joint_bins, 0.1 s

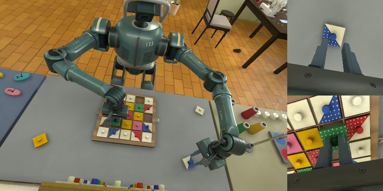R joints 97 21 -92 87 -84 91 67, 483 -53 65, 1 -1 -100, -1 -100 1, 13. L joints 99 35 -103 42 -71 85 -60, 627 344 71, 7 -17 -98, -92 -40 0, 28. Torso joints 255. Base. Camera 766 7 704, -58 9 -81, -7 98 16

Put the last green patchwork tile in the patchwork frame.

128 128 128 128 128 128 128 0 128 128 128 128 128 128 128 65 128 128 128 128
